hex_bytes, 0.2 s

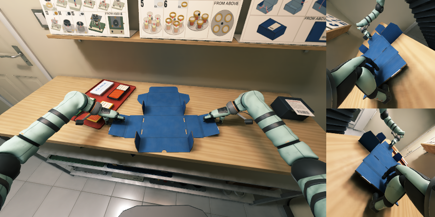R 250 497 375, -13 99 1, -99 -13 10, 28, tips 13 11 91, 13 67 91, 5 36 62. L -238 497 372, 13 99 2, -98 14 -11, 28, tips 13 -11 90, 13 -68 91, 6 -36 62. Base. Head 0 39. Camera 512, 0 72 70, 100 0 0

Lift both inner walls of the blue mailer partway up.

8138777D37B0811801A5C80080080080080080080080080081275D78F86A804801A51800800800800800800800800800800800800800800
